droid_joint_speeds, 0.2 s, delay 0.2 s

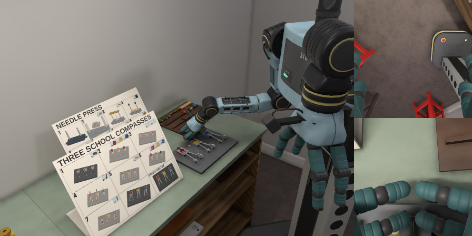R joints -17 3 6 109 -11 -64 144, 421 -343 28, 45 -28 -85, -77 -60 -21, 3, tips 19 -10 109, 19 9 108, -19 10 109, -19 -10 109. L joints 20 120 -6 105 -59 97 -80, 352 448 468, 0 0 -100, 0 -100 0, 112, tips 19 66 131, 19 -66 131, -19 -66 131, -19 66 131. Torso joints 794. Base. Camera 622 794 814, -12 -85 -51, -98 17 -5

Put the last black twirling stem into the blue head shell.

[0.00, 0.00, 0.00, 0.01, 0.00, -0.01, 0.00, 0.90, 0.000, 0.000, 0.000, 0.000, 0.000, 0.000, 0.000, 0.000, 0.000, 0.000, 0.000, 0.000, 0.00, 0.00, 0.00, 0.00, 0.00, 0.00, 0.00, 0.00, 0.000, 0.000, 0.000, 0.000, 0.000, 0.000, 0.000, 0.000, 0.000, 0.000, 0.000, 0.000, 0.000, 0.000, 0.000, 0.00]
